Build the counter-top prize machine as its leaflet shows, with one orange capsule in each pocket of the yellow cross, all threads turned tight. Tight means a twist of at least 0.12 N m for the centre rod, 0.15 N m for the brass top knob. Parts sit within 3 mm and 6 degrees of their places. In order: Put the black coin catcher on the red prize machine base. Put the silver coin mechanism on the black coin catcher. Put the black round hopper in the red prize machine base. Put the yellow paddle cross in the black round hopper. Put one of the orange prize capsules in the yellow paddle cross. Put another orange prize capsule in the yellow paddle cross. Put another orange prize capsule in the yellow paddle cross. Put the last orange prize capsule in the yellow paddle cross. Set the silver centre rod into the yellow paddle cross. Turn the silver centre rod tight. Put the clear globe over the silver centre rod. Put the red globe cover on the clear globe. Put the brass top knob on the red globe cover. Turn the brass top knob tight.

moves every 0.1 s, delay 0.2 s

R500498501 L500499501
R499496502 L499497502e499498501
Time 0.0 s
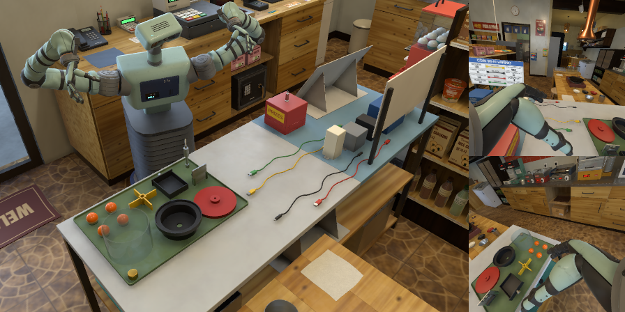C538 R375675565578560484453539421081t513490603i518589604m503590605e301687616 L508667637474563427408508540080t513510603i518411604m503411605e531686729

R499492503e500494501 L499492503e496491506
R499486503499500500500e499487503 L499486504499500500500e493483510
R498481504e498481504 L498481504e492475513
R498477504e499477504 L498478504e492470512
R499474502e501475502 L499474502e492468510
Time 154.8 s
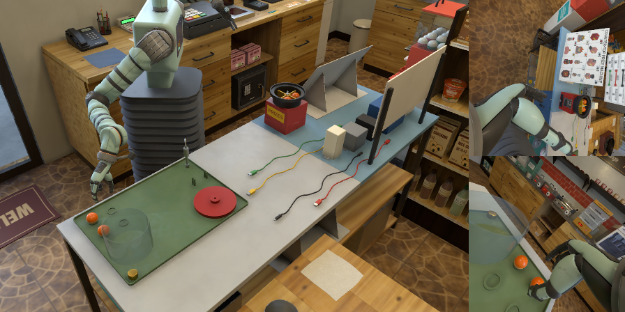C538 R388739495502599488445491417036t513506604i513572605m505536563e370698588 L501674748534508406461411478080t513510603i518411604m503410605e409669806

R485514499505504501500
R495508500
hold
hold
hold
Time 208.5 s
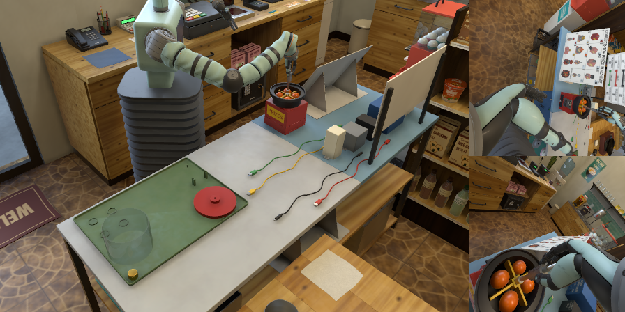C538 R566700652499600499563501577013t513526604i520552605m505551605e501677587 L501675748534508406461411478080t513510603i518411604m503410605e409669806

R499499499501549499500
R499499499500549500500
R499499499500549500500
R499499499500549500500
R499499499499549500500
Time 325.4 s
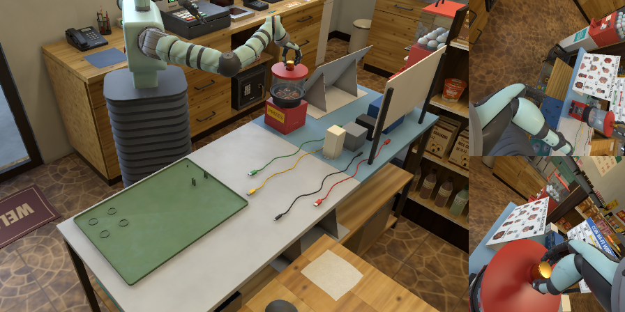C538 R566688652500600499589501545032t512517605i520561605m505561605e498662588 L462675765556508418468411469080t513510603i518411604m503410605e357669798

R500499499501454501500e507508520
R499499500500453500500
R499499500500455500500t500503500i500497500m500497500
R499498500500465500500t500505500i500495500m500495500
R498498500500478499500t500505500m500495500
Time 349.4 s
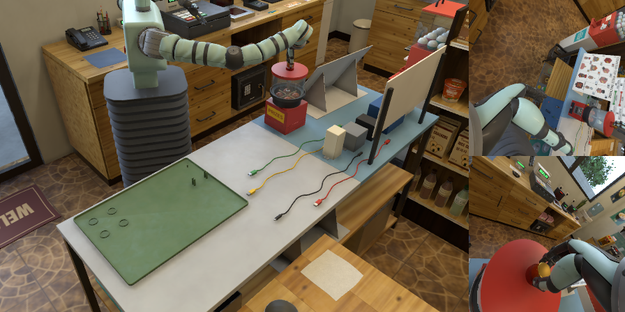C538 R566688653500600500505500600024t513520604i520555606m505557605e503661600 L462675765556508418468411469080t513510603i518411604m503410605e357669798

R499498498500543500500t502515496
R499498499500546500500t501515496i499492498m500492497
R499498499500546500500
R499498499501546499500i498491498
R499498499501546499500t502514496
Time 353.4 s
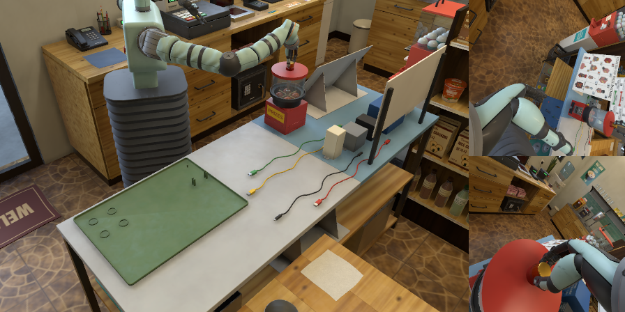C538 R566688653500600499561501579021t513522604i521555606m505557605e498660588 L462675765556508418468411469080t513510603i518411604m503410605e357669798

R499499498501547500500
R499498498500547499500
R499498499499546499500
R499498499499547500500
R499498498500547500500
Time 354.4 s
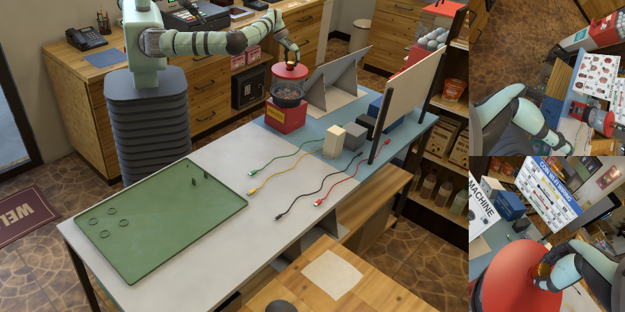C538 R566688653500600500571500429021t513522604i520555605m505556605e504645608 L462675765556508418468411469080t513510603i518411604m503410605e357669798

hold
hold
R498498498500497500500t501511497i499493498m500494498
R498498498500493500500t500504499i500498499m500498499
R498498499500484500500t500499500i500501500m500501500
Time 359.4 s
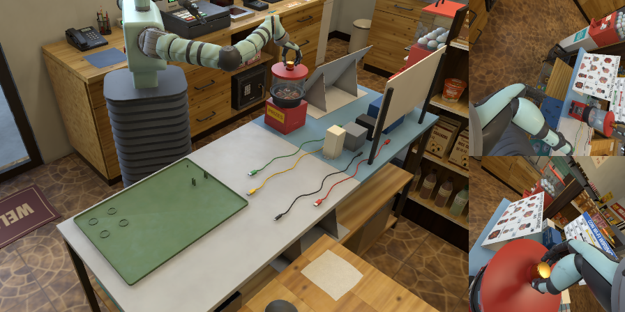C538 R566688653500600499593500537033t513517605i520562605m505562606e498656587 L462675765556508418468411469080t513510603i518411604m503410605e357669798

R500499499501454500500
R500499499501454501500
R499499500501453501500
R499499500500455500500t500503500i500496500m500497500
R499499500500466499500t500506500i500494500m500494500
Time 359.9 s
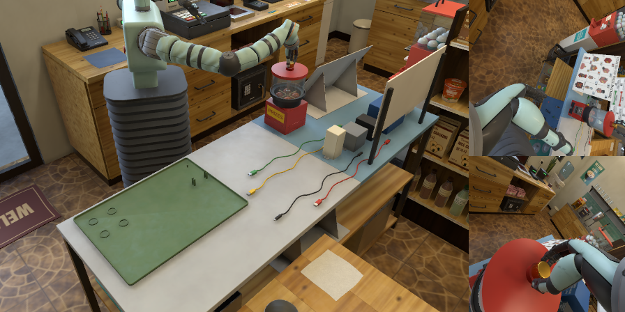C538 R566688652500600500530500595032t513517605i520562606m505562606e500661593 L462674765556508418468411469080t513510603i518411604m503410605e357669798

R498498500500478499500i500494500
R498498499500491500500t500502500i500494500m500494500
R499498499499504500500t499500500i500499500m500497500
R499498499499515500500t500507499i499496499m500497499
R499499498500525500500t501514496i499495498m500496497
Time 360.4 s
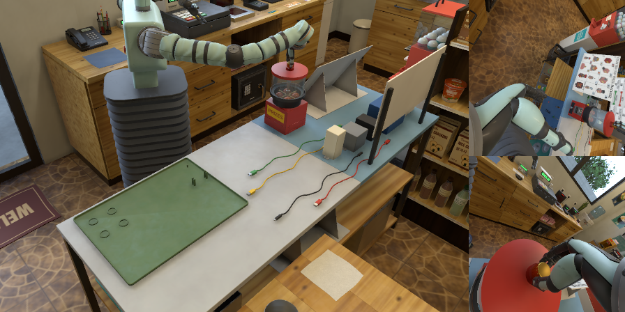C538 R566688653500600501498500600024t513519605i520556606m505556606e503659602 L462675765556508418468411469080t513510603i518411604m503410605e357669798

R499499498500535500500t502518495i499493498m500493497
R499499498500543500500i499493498m500493497
R499498499500546500500i499492498
R499498499500546499500t502515496
R499498499500547499500m499492497
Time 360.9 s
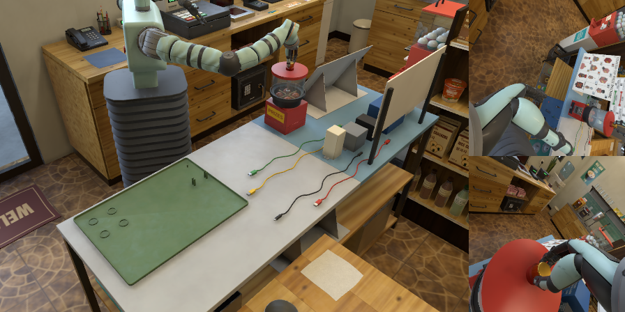C538 R566688653500600499561501579022t512522604i521555606m506557605e498659588 L462674765556508418468411469080t513510603i518411604m503410605e357669798

R499498499501547500500
R499499499501546500500
R499498498500546500500
R499498498500547500500
R499498498500547500500t506514496i498493498m500491497
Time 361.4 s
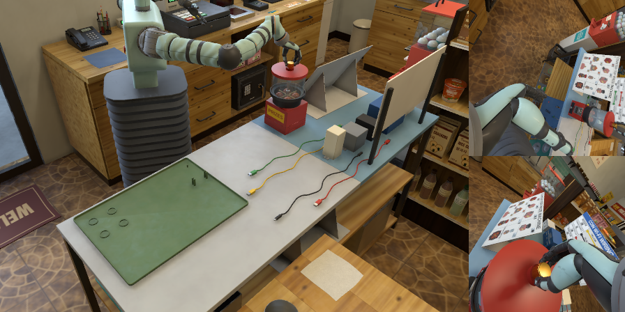C538 R566688653500600500600500503021t510522604i521555605m505558605e500652591 L462675765556508418468411469080t513510603i518411604m503410605e357669798

R499498497499547500500
R499498498499545500500
R498498498499535499500t508515496
R498498498500523499500
R499497499500512500500
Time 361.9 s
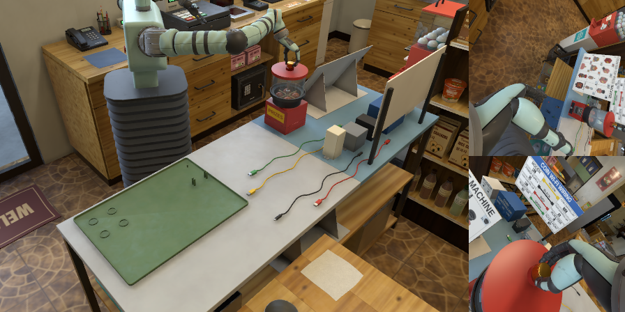C538 R566688652500600499571499429021t510522604i521555606m505556605e504645608 L462675765556508418468411469080t513510603i518411604m503410605e357669798

Rt509515496i498491497m500494498
hold
hold
R499499499t510516496m499494498
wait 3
R499499499500500500500
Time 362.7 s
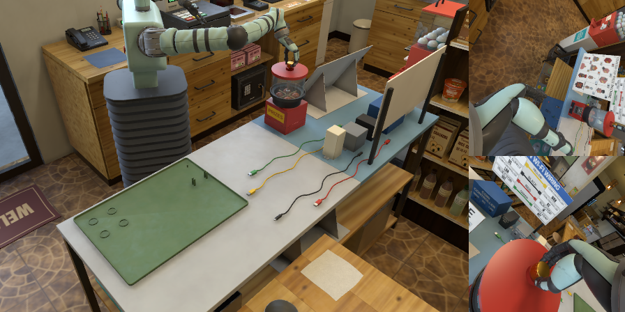C538 R565688652500600499563499423021t510522604i521556605m505555605e505644612 L462675765556508418468411469080t513510603i518411604m503410605e357669798

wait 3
Rt510515496m500495498
R500498500501500500500t505507499i499495499m500497499
R500498500501499500500t499500500i500501500m500500501
R500498500501496500500t500499500m500501500
R500498500500492500500t501499500i500502500m500502500
R499498500500484500500t501498500i500502500m500502499
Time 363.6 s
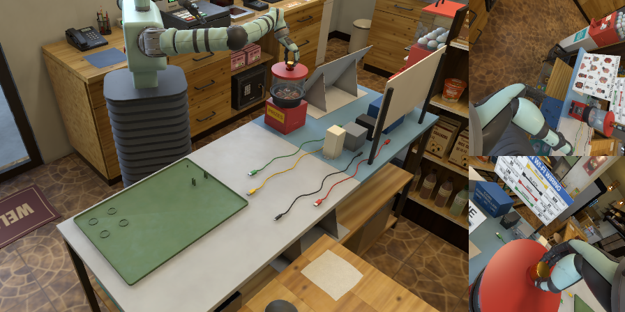C538 R566688652500600500566500425024t509521605i521557606m505556606e505644610 L462675765556508418468411469080t513510603i518411604m503410605e357669798

R499499499500475500500t501497500i500503500m500503500
R499499498501463500500t501496500i499505500m500505500
R499499498501455500500t502497500m501505500
R499499498501451500500i499502500
R499499498501450500500m500501500
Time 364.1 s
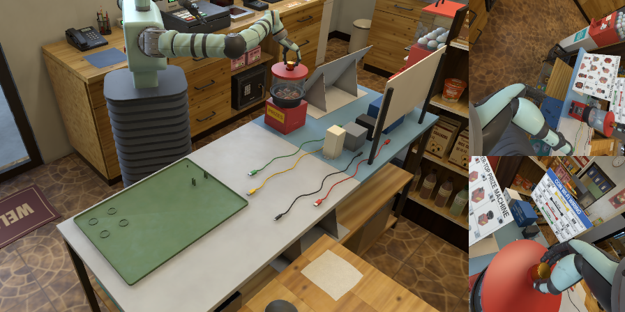C538 R566688653500600499596500472033t511517605i520562606m505562605e502650597 L462675765556508418468411469080t513510603i518411604m503410605e357669798

R499499498501450500500t501500500
R499499499501452500500m500499500
R500498499501463500500
R500499499501476500500
R499499500501489500500
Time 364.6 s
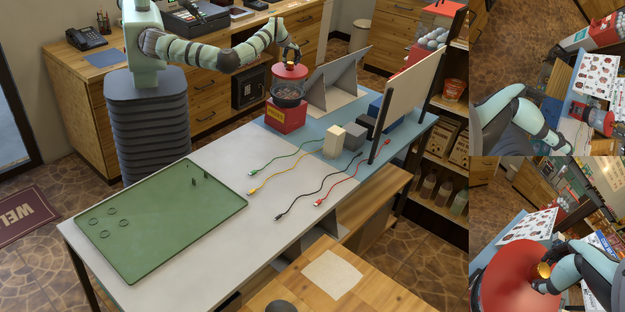C538 R566688652501600499583500556034t512516605i520563606m505563605e498657586 L462675765556508418468411469080t513510603i518411604m503410605e357669798

hold
hold
R499499498500500500500
hold
R499499499
hold
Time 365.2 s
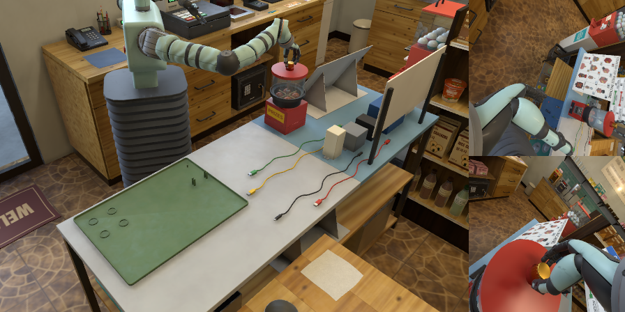C538 R566688652501600500577500564034t512516605i520563606m505563605e497658586 L462675765556508418468411469080t513510603i518411604m503410605e357669798

hold
Rt500503500i500496500m500497500
R499499500500500501500t500505500i500494500m500495500
Rt500505500i500494500m500495500
Rt500505500i500494500m500495500
R499498499500504500500t500499500i500494500m500495500
R499498499500509500500t500505499i500497499m500498499
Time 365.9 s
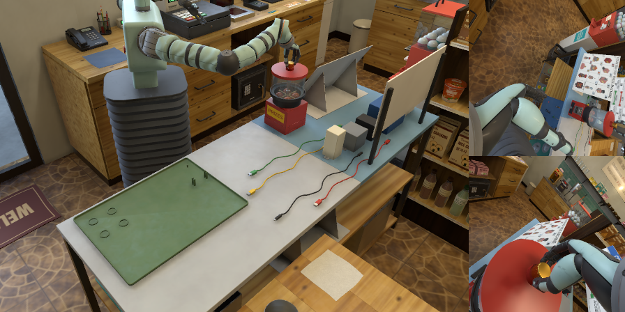C538 R566688653500600500577501564025t513519605i520557606m505558605e498658586 L462675765556508418468411469080t513510603i518411604m503410605e357669798

R499499499500516500500t502517495i499492497m500493497
R499498498500523499500t503528490i498488495m499489494
R499498498500526499500t504530488i498487495m499487494
R499498498500526500500i497486495m499485494
R500497498500527500500t508528489
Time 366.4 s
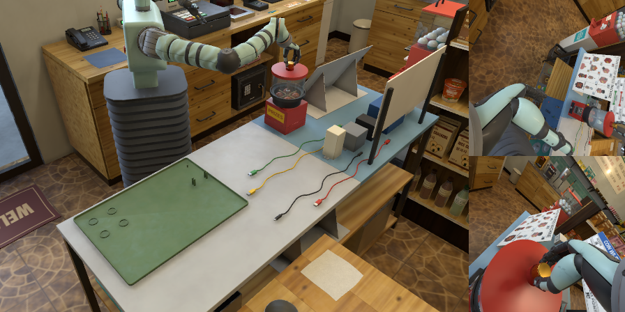C538 R566688653500600500592500540020t510522604i521554605m505557605e498655587 L462675765556508418468411469080t513510603i518411604m503410605e357669798

R500497497500527500500
R499497496500527500500t512528489i497488496
R499497496500527500500
R499497496500527500500
R499498496499526500500
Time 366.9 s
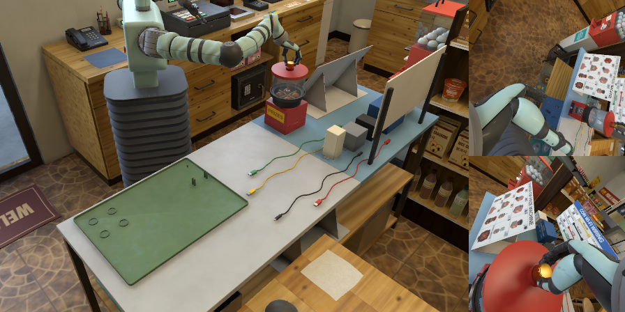C538 R566688653500600500600500491020t507523604i521553605m506558605e501651593 L462675766556508418468411469080t513510603i518411604m503410605e357669798

R498498496499517500500t513528489m498483493
R498497496
Rt514528488
hold
R498498498500500500500t515529488
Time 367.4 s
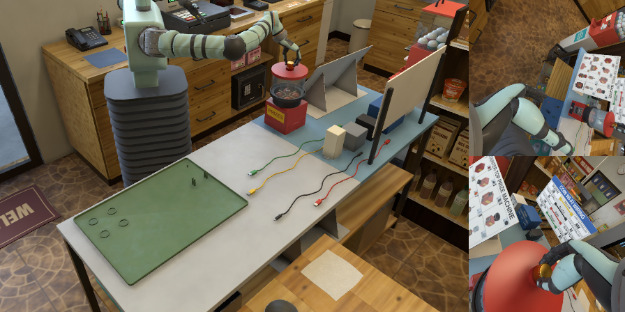C538 R566688654500600500593500463020t507523604i520552605m505558605e502649598 L462675766556508418468411469080t513510603i518411604m503410605e357669798

hold
Ri497486495
hold
R499499499500500500500
hold
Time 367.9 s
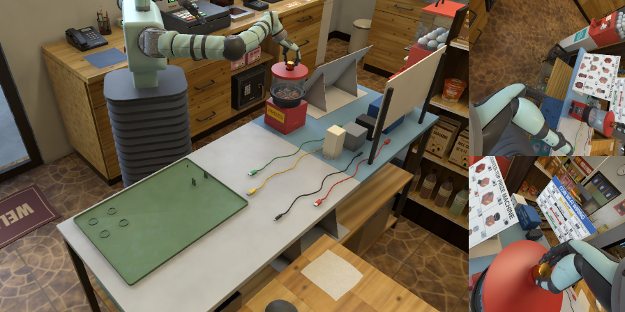C538 R566688653501600500593499464019t510523604i522553605m503557605e502649599 L462675765556508418468411469080t513510603i518411604m503410605e357669798

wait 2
Rt512527489m501484493
R499498498t507513496i498493498m501492497
R499498497501500501500t499500500i500501500m499500500
R499498497501497501500t500499500m499501500
R498498497500492500500t500499500i500502500m500501500
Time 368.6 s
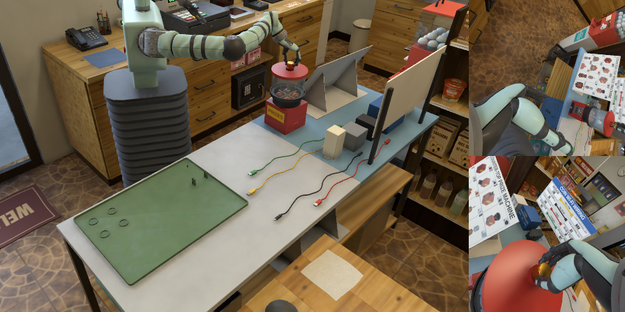C538 R566688653500600500594500465021t510522604i522553605m504558605e502649598 L462675765556508418468411469080t513510603i518411604m503410605e357669798

R498498498500484500500t501499500i500502500m500502500
R499498498500476500500t500497500i500503500m500503500
R499499498500467500500t501494500i500508500m501506500
R499499498500461500500t502495500i498506500m501504500
R499499498501459500500t502498501m502501500
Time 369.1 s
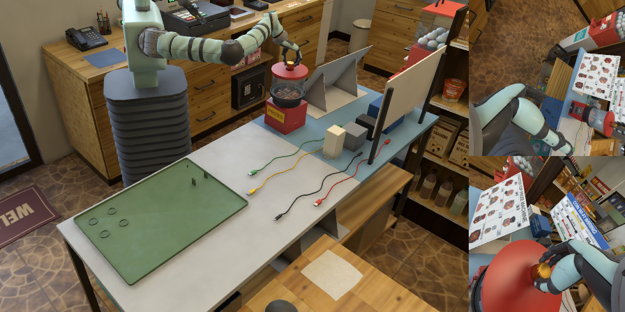C538 R566688653500600500600500502030t510518604i522559605m503562606e500652591 L462675765556508418468411469080t513510603i518411604m503410605e357669798

R500498499501460500500
R500498499501468500500t501501500
R499499500501478500500
R499499500500488500500
hold
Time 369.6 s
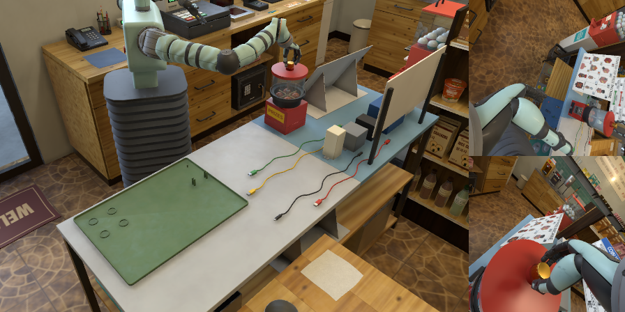C538 R566688653500600500579500561034t512516605i520563605m505563606e497657586 L462675765556508418468411469080t513510603i518411604m503410605e357669798

hold
hold
hold
R499499498t500505500i500494500m500494500
R499499497
Ri500494500m500494500
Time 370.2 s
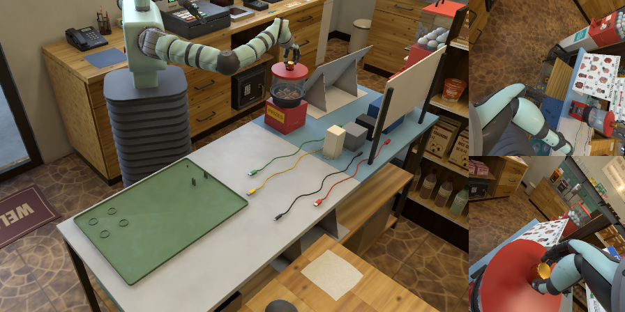C538 R566688653500600500577500564032t513517604i520561606m505562606e498658586 L462675765556508418468411469080t513510603i518411604m503410605e357669798

R499498498500501500500t500504500i499499500m500494500
R499498499500504500500t500504499i499496499m500497498
R498498499500509500500t501515496i498491497m500492496
R498498498501516500500t503525491i498486496m499487494
R499498498501523500500t504527489i498485495m499485494
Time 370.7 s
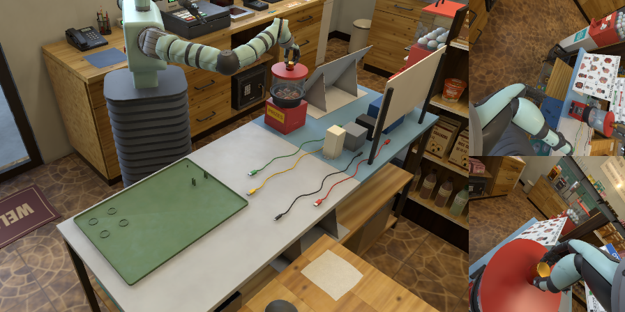C538 R566688653500600500581501558023t512522604i520557605m506558605e497657586 L462675765556508418468411469080t513510603i518411604m503410605e357669798

R499498498500526500500t505527489i498485495m499484493
R499498498500527500500t506524491i498486496m500487495
R499497499500527500500t507525491i497485496m499487495
R499497500499526500500t509526490i497484495m499487495
R498497500499526500500
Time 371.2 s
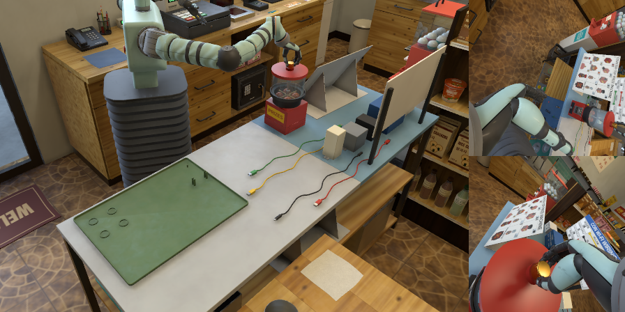C538 R566688652499600501599500515019t508524603i522556605m505555605e499653588 L462675765556508418468411469080t513510603i518411604m503410605e357669798

R498497499500527500500t512526490
R498497499500527500500
R498497500500525500500t515525490
R499497500500516500500t517525490i494484494
R499497502500506500500m500493497
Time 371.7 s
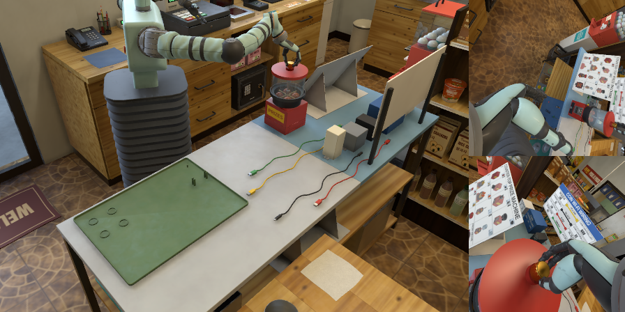C538 R566688651500600500594500467014t505527603i523555605m505551604e502649596 L462674765556508418468411469080t513510603i518411604m503410605e357669798

hold
hold
R500499502500500500500t516524489m500496498
hold
hold
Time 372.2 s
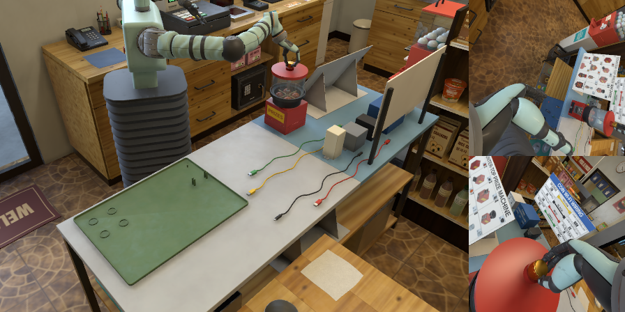C538 R566689651501600500592499462013t507527603i520555605m505549603e502649597 L462674765556508418468411469080t513510603i518411604m503410605e357669798

R500498503
Rt512521492i498485495m500497499
Rt506509498i499493499m500499500
Rt500499500i500501500m500501500
Rt500499500m500502500
Rt501499500i500502500m500502500
Rt502499500i500502500m500502500
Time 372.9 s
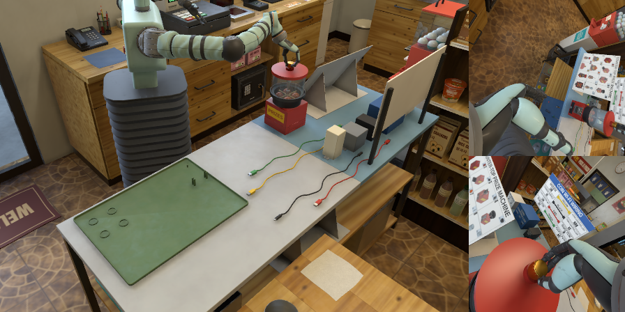C538 R566688651501600500592499462016t505525603i520557606m505550603e502649597 L462674765556508418468411469080t513510603i518411604m503410605e357669798

Rt503496500i500504500m500504500
Rt506490501i500507500m500512501
Rt509489501i500505500m501514502
Rt507493501m501508502
Rt503498501
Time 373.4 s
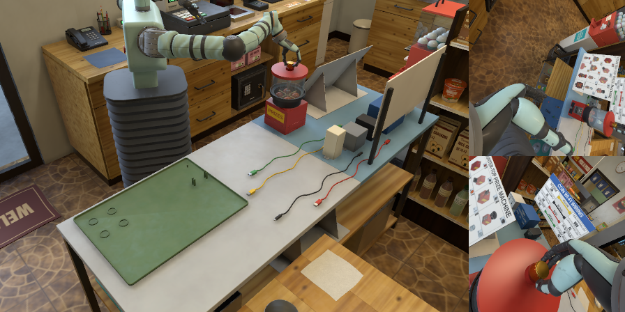C538 R566688652501600500592499462035t510516604i520563606m505562604e502649598 L462675765556508418468411469080t513510603i518411604m503410605e357669798

Rt500501500m500499500
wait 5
R499499498
R499499498500500501500
hold
hold
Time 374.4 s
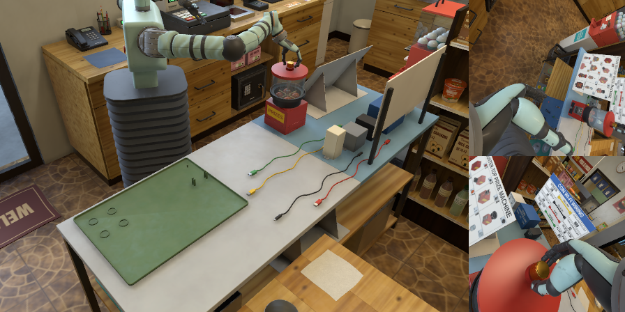C538 R566688651500600500592500462037t513514604i520564606m505564605e502649598 L462675765556508418468411469080t513510603i518411604m503410605e357669798

R499492500
R499485501
R498478500500500499500
R496472497t500497500i500503500m500503500
R487471489498500496500t500492500i500509500m500509500
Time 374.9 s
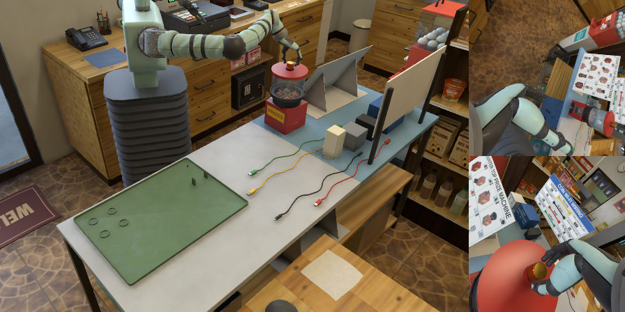C538 R566684652500600500592500462037t513514604i520564606m505564605e502646598 L462675765556508418468411469080t513510603i518411604m503410605e357669798

R478475481497500493500t500487500i500514500m500514500
R472482475497500492500t500487500i500513500m500513500
R469489472496500491500t500491500
R468494471495500491500
R468497472496500491500
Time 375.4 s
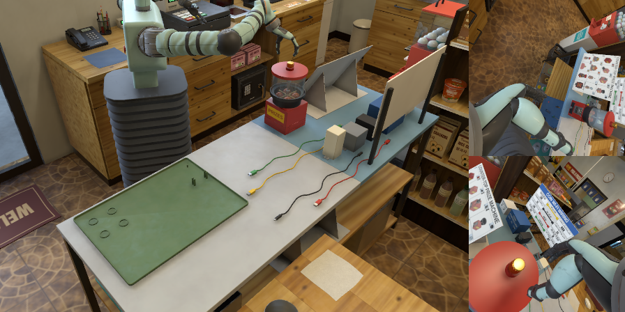C538 R556672643512599496592488462065t513501604i520579606m505578605e495639585 L462675765556508418468411469080t513510603i518411604m503410605e357669798

R469499473496500491500
R471501474496501492500
R478501479497501494500
R485500487498500496500
R492500493
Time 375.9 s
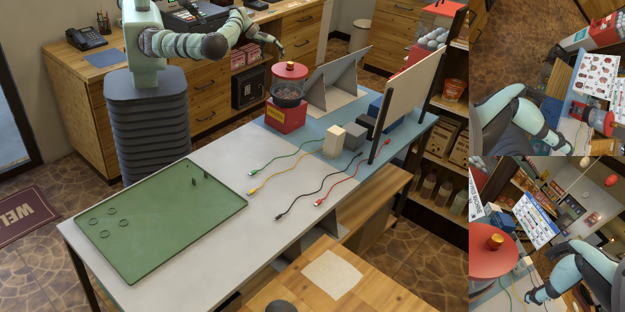C538 R541672629529595489588469464070t513498604i520580606m505580605e484636570 L462675765556508418468411469080t513510603i518411604m503410605e357669798

hold
hold
hold
hold
hold
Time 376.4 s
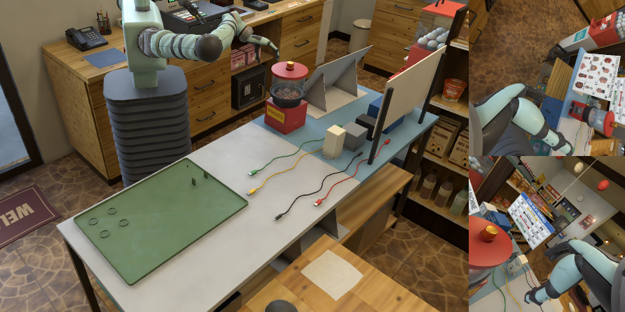C538 R538672626532594488587466464070t513498604i520580606m505580605e482636568 L462675765556508418468411469080t513510603i518411604m503410605e357669798

hold
hold
hold
hold
hold
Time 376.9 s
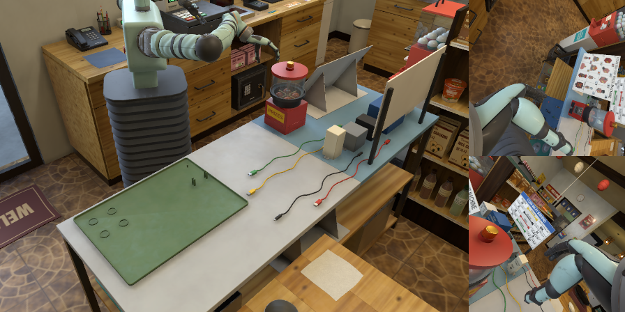C538 R538672626531594488587466464070t513498604i520580606m505580605e482636568 L462675765556508418468411469080t513510603i518411604m503410605e357669798

hold
hold
hold
hold
hold
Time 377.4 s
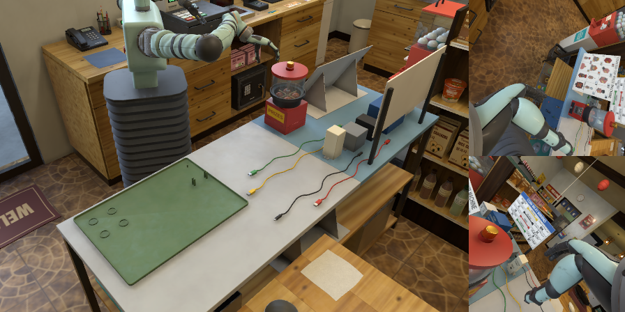C538 R538672626531594488587466464070t513498604i520580606m505580605e482636568 L462675765556508418468411469080t513510603i518411604m503410605e357669798

done
